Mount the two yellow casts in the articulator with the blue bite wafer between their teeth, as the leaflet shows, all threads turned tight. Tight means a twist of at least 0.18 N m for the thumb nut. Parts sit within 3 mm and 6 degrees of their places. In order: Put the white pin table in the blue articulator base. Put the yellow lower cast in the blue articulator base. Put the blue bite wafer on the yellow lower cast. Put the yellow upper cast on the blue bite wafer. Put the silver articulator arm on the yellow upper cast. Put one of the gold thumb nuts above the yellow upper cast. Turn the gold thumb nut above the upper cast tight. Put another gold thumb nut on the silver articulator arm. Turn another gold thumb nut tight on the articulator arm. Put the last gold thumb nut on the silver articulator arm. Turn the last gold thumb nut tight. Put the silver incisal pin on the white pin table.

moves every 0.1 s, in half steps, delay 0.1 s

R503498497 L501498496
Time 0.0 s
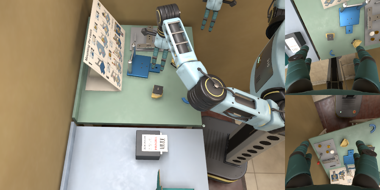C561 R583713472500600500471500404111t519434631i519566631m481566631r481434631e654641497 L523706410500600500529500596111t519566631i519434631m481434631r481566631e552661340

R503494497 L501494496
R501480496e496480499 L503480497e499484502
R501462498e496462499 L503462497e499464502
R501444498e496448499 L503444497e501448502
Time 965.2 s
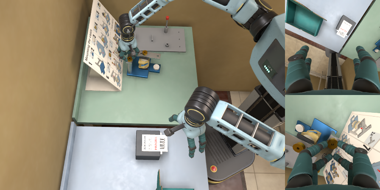C561 R486749441500600500407500463020t518482631i519519631m481507627r481494627e547647448 L538688317500600500456500590111t519566631i519434631m481434631r481566631e607643284

hold
Rt500508498i500487496m500497499r500503499
Rt500503499i500495499m500499500r500501500
R502496499500496500500t500499500i500501500m500501500r500499500
R502498499500488500500t500497500i500503500m500503500r500497500
R501498498500482500500t500495500i500505500m500505500r500495500
R501498498500480500500t500494500i500506500m500511502r500488502
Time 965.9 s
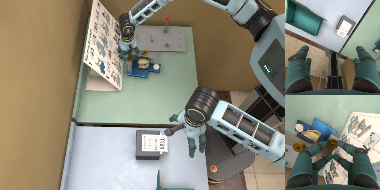C561 R486749441500600500409500460024t518480631i519521631m481509627r481493627e547647449 L539688317500600500456500590111t519566631i519434631m481434631r481566631e608643284

R501496498500482500500t500497500i500504500m500512503r500487503
R501496498499488502500i500501500m500510503r500488503
Ri500499500m500507502
Rr500495501
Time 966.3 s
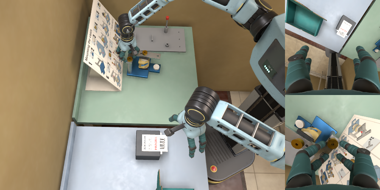C561 R485749441500600500413500451033t518476631i519525631m481519630r481481629e547648449 L538688317500600500456500590111t519566631i519434631m481434631r481566631e607643284

R504498499r500497501
hold
hold
R504498499500502500500t500505500i500495500m500496500r500504500
R504498499500506500500
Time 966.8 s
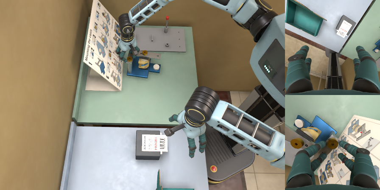C561 R485749441500600500413500451030t518477631i519524631m481523631r481477631e547648449 L539688317500600500456500590111t519566631i519434631m481434631r481566631e607643284

R506498500500516500500i500495500m500496500r500505500
R506498500500524500500t500505500i500495500m500496500r500504500
R506498500500520500500t501500500i500499500m500496500r500504500
Rt500499500m500496500r500504500
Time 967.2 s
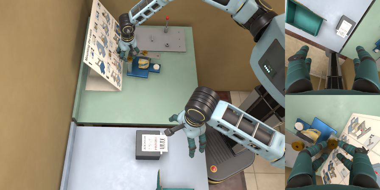C561 R486749441500600500408500461022t518481631i519520632m481518631r481482631e547647449 L539688317500600500456500590111t519566631i519434631m481434631r481566631e607643284

Rt500504499i500493498m500496499r500504499
R504498499t500509497i500486495m500491496r500509496
Rt500512496i500482493m500487494r500514494
Rr500512495
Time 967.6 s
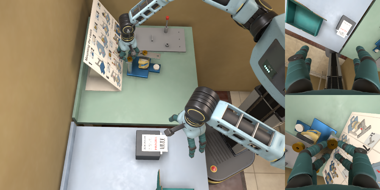C561 R486749441500600500408500462020t519482631i519519631m481510628r481490628e547647449 L538688317500600500456500590111t519566631i519434631m481434631r481566631e607643284

R504496499t500511496i500482493m500492497
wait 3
R504494499
hold
hold
R504496499500498500500t500508498i500486496m500497499r500503499
R504496499500496500500t500503500i500495499m500499500r500501500
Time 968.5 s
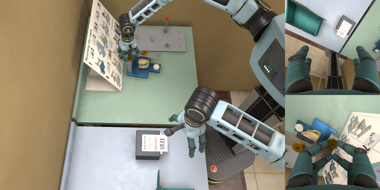C561 R486749441500600500408500462020t519482631i519518631m481506627r481494627e548647449 L538688317500600500456500590111t519566631i519434631m481434631r481566631e608643284

R502496499500490500500t500499500i500501500m500501500r500499500
R502496499500484500500t500497500i500503500m500503500r500497500
R501496498500480500500t500495499i500505499m500505500r500495500
R501496498500480500500t500494500i500505499m500511502r500489502
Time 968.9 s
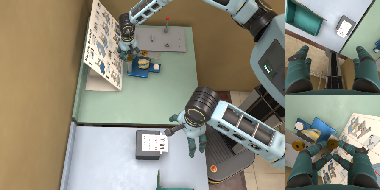C561 R486749441500600500410500456025t519480631i519521632m481508627r481492627e547647449 L539688317500600500456500590111t519566631i519434631m481434631r481566631e608643284

R501498498500486500500t500497500m500512503r500488503
Ri500501500m500511503r500489503
Ri500499500m500508502
Rr500495501
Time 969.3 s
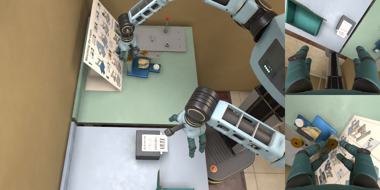C561 R485749441500600500414500449032t519476631i519525631m481521630r481479630e547648449 L539688317500600500456500590111t519566631i519434631m481434631r481566631e607643284

hold
R504496499
hold
Rt500505500i500496500m500496500r500504500
R504498499500502500500
R504498499500508500500i500496500
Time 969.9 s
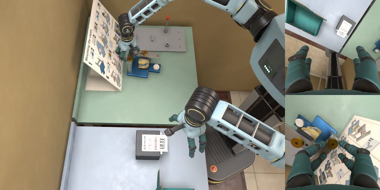C561 R485748441500600500414500449030t519477631i519523631m481523631r481477631e547648449 L539688317500600500456500590111t519566631i519434631m481434631r481566631e607643284

R506498500500516500500t500505500i500496500m500496500r500504500
R508498500499524502500t500499500i500501500m500496500r500504500
R506498500501522502500t500499500i500501500
R506498500502514501500t500501499i500499499m500501500r500499500
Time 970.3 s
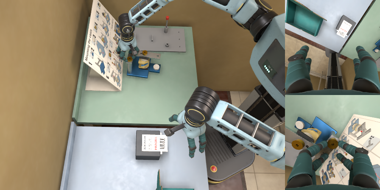C561 R486748441500600500409500458024t519481631i519521631m481517631r481483631e548647449 L539688317500600500456500590111t519566631i519434631m481434631r481566631e607643284

R504498499t500506499i500492498m500495499r500505499
R504498499500502500500t500510497i500486496m500489496r500510496
Rt500512496i500483494m500485494r500515494
Rm500489495r500511495
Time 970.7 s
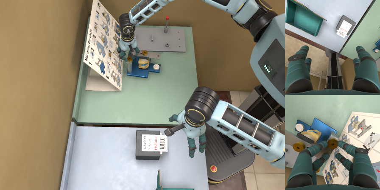C561 R486749441500600501408500462021t519482631i519519631m481513630r481486630e547647448 L538688317500600500456500590111t519566631i519434631m481434631r481566631e607643284

Rt500511496i500483494m500493497r500507497
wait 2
R502496499500498500500t500506498i500491497m500498499r500502499
R502496499500496500500t500501500i500501500m500501500r500500499
R502498499500490500500t500498500i500502500m500502500r500498500
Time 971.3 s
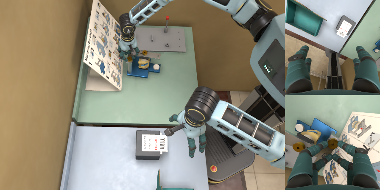C561 R486749441500600500408500462020t519483630i519519631m481506627r481493627e547647448 L539688317500600500456500590111t519566631i519434631m481434631r481566631e607643284

R501498498500484500500t500496500i500504500m500504500r500496500
R501498498500480500500t500495500i500504500m500505500r500495501
R501498498500480500500
Rt500498500i500501500m500508502r500492502
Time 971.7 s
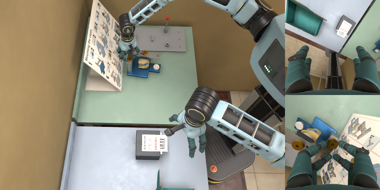C561 R486749441500600500412500453029t519478631i519523631m481510627r481489627e547648449 L539688317500600500456500590111t519566631i519434631m481434631r481566631e607643284

Rm500510503r500491503
Rm500510503r500491503
Rt500499500m500508502r500493502
Rr500495501
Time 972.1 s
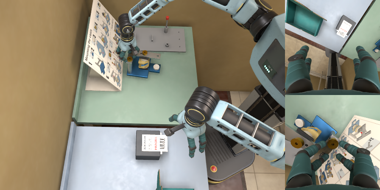C561 R485749441500600500414500450030t519477631i519524631m481518629r481482630e547648449 L539688317500600500456500590111t519566631i519434631m481434631r481566631e607643284

Rm500503501r500497501
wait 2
Rr500499500
Rt500509500i500491500m500496500r500505500
R504496499500504500500
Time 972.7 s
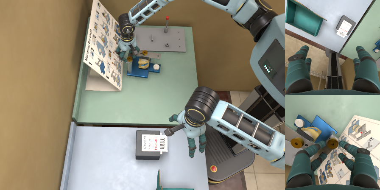C561 R485749441500600500414500450029t519477631i519523631m481523631r481477631e547648449 L539688317500600500456500590111t519566631i519434631m481434631r481566631e607643284

R504496499500512500500t500504500i500496500m500496500
R506498500500522500500t500499500i500502500m500496500r500505500
R506498500500524500500m500496500r500505500
R506498500500518500500m500496500
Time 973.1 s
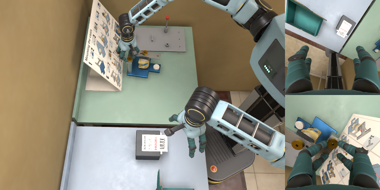C561 R486749441500600500409500459025t519480631i519522631m481518631r481483631e547647448 L539688317500600500456500590111t519566631i519434631m481434631r481566631e607643284

Rt500503499i500496499m500498499r500502499
Rt500507498i500488497m500493498r500507497
Rt500511496i500483494m500488495r500513494
Rt500511496i500483494m500487495r500513494
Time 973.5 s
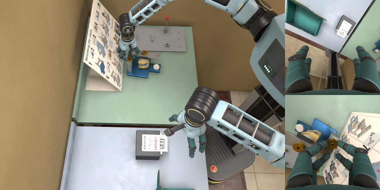C561 R486749441500600500407500462020t519482631i519519631m481512629r481490629e547647448 L539688317500600500456500590111t519566631i519434631m481434631r481566631e607643284

Rt500511496m500490496r500510496
Rr500505498
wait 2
Rt500505498i500492497m500498499r500502499
R504496499500496500500t499500500i500501500m500501500r500501500
R502496499500490500500t500498500i500502500m500502500r500498500
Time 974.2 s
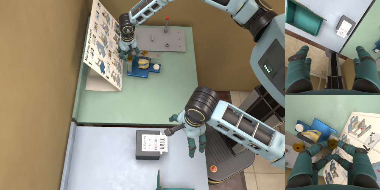C561 R486749441500600500408500462021t519482630i519519631m481508627r481494627e547647448 L538688317500600500456500590111t519566631i519434631m481434631r481566631e607643284

R501496498500482500500t500496500i500504500m500504500r500496500
R501498498500480500500t500495500i500504500m500504500r500495500
R501498498499480502500
Rt500499500i500501500m500508502r500490502
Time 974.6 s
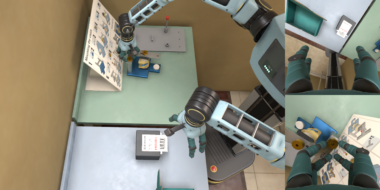C561 R486749441500600500412500452030t519477631i519523631m481512628r481490627e547648448 L539688317500600500456500590111t519566631i519434631m481434631r481566631e607643284

Rm500510502r500489503
Rt500500501m500510503r500489503
Rr500492502
hold
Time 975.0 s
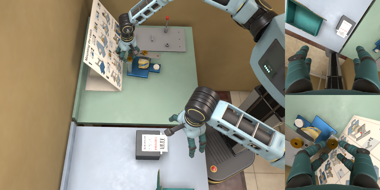C561 R485749441500600500414500450030t519477631i519524631m481521630r481479630e547648449 L539688317500600500456500590111t519566631i519434631m481434631r481566631e607643284

Rm500502501r500497501
hold
Rm500501500
Rm500501500
Rt500506499i500495500m500495500r500504500
R504498499502504501500m500495500
R506498500502512501500t500506500r500504500
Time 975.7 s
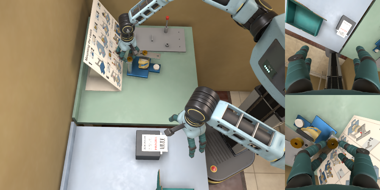C561 R485749441500600500413500450024t519480631i519521631m481520631r481479631e547648449 L539688317500600500456500590111t519566631i519434631m481434631r481566631e607643284

R506498500500522500500t500499500i500501500m500495500r500504500
R508498500500524500500t500499500i500501500m500495500r500504500
R506498500500518500500r500504500
R504498499500510500500t500503499i500497499m500498499r500502499
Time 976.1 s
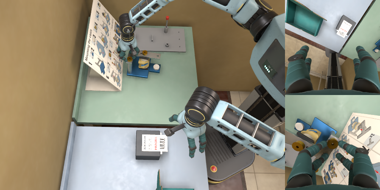C561 R486749441500600500408500461025t519480631i519522631m481515631r481483631e547647448 L539688317500600500456500590111t519566631i519434631m481434631r481566631e607643284

R504498499t500507498i500490497m500493497r500507497
Rt500505500i500495500m500500501r500502500
Rt500501500i500499500m500499500r500500501
Rt500504499i500493498m500495499r500504499
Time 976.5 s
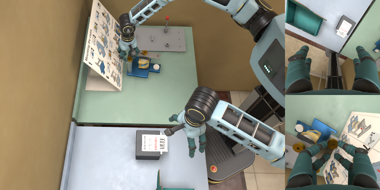C561 R486749441500600500407500463022t519482631i519520631m481513631r481486630e547647448 L539688317500600500456500590111t519566631i519434631m481434631r481566631e607643284

Rt500508497i500486495m500488495r500511496
Rt500510496i500484494m500487494r500513494
Rt500511496i500483494m500489495r500511495
Rr500508497
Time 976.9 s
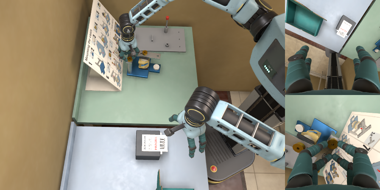C561 R486749441500600500407500463020t519483631i519519631m481505628r481493628e547647448 L539688317500600500456500590111t519566631i519434631m481434631r481566631e607643284

Rt500508498i500487496m500494498r500505498
R502496499500498500500t500503499i500496499m500498499r500502499
R502496499500496500500t500499500i500501500m500501500r500499500
R502498499500488500500t500497500i500503500m500503500r500497500
R501498498500482500500t500495500i500505500m500505500r500495500
R501498498500480500500t500494500i500506500m500513502r500489502
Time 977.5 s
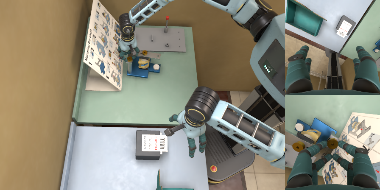C561 R486749441500600500409500458026t519480631i519522631m481508628r481490628e547647448 L539688317500600500456500590111t519566631i519434631m481434631r481566631e607643284

R501498496500482500500t500497500m500514502r500488502
R502496499500488500500i500501500m500512502r500490502
R502496499i500499500m500508502r500493502
Ri500498500
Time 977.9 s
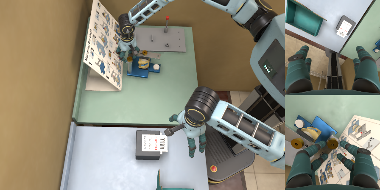C561 R486749441500600500413500450033t519476631i519525631m481521630r481479630e547648448 L539688317500600500456500590111t519566631i519434631m481434631r481566631e607643284

hold
hold
Rm500501500r500499500
hold
R502500499
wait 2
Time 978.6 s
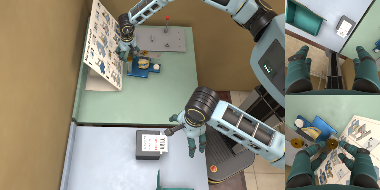C561 R485749441500600500413500450031t519476631i519524631m481524631r481477631e547648448 L539688317500600500456500590111t519566631i519434631m481434631r481566631e607643284

hold
R504496499500502500500t500505500i500495500m500495500r500505500
R506496500500508500500
R506496500500516500500
R508496500501524502500t500505500i500495500m500495500r500505500e498500499
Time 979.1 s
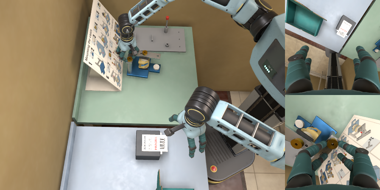C561 R485749441500600500412500452024t519480631i519521631m481520631r481480631e547648448 L539688317500600500456500590111t519566631i519434631m481434631r481566631e607643284

R506496500501522502500t500499500i500501500m500495500r500505500
R506498500500514500500t500503499i500495499m500496499r500504499
R504498499500506500500t500507497i500489496m500492496r500508496
Rt500511496i500483494m500487494r500513494
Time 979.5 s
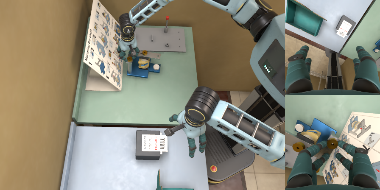C561 R486749441500600500407500463021t519481631i519519631m481514630r481486630e547647448 L539688317500600500456500590111t519566631i519434631m481434631r481566631e607643284

Ri500484494
Rt500511497i500484494m500491497r500509497
Ri500484494
Rm500496499r500504499
hold
Rt500508498i500488496m500497499r500503499
Rt500503499i500496499m500499499r500501499
R502498499500496500500t500499500i500501500m500501500r500499500
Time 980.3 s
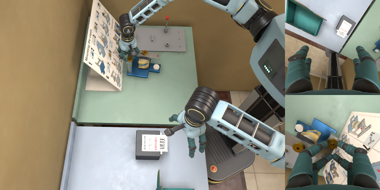C561 R486749441500600500407500463020t519482631i519518631m481507627r481494627e547647448 L539688317500600500456500590111t519566631i519434631m481434631r481566631e607643284

R502498499500490500500t500497500i500503500m500503500r500497500
R501498498500482500500t500495500i500505500m500505500r500495500
R501498498500480500500t500494500i500506500m500511502r500488502
R501498498500480500500t500497500i500504500m500512503r500488503
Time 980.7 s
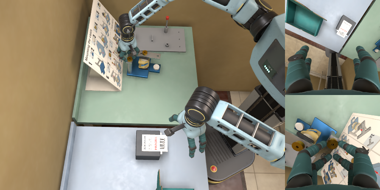C561 R486749441500600500411500455029t519477631i519523631m481511628r481489628e547648449 L538688317500600500456500590111t519566631i519434631m481434631r481566631e607643284

Ri500501500m500511503r500489503
R502496499m500508502r500493502
hold
Rr500497501
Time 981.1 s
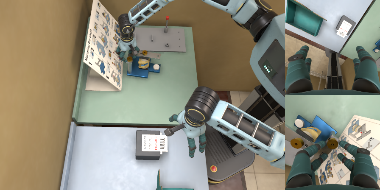C561 R485749441500600500413500450032t519476631i519524631m481523631r481478631e547648449 L539688317500600500456500590111t519566631i519434631m481434631r481566631e607643284

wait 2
R504498499500502500500t500505500i500495500m500496500r500505500
R504498499500506500500
R506498500500516500500t500505500i500495500
R508498500500524500500t500505500i500495500m500496500r500505500
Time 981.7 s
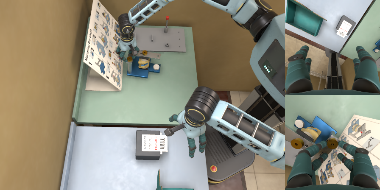C561 R485749441500600500411500454024t519480631i519521631m481520631r481481631e547648449 L539688317500600500456500590111t519566631i519434631m481434631r481566631e607643284

R506498500500520500500t499500500i500499500m500496500r500504500
R506498500500512500500t500499500
R504498499t500503499i500496499m500499500r500502499
Rt500508498i500490497m500494498r500507497
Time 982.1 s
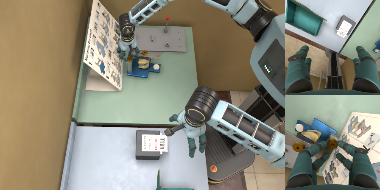C561 R486749441500600500407500462023t518480631i519520631m481516631r481485631e547647448 L539688317500600500456500590111t519566631i519434631m481434631r481566631e607643284

Rt500512496i500484494m500488495r500513494
Rt500512496i500482493m500486494r500514494
Ri500482493
Rm500494498r500506498
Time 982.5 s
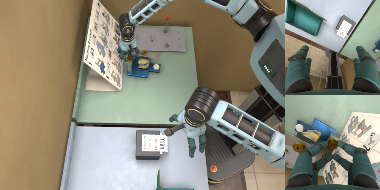C561 R486749441500600500407500462020t519482631i519519631m481507627r481495627e547647448 L539688317500600500456500590111t519566631i519434631m481434631r481566631e607643284

Rm500495498
Rt500509497i500486495m500496499r500503499
R502496499499498502500t500503499i500495499m500499499r500501499
R502496499499496502500t500499500i500501500m500501500r500499500
R502496499500490500500t500497500i500503500m500503500r500497500
R501498498500484500500t500495500i500505500m500505500r500495500
R501498498502480501500t500494500i500506500m500510502r500488502
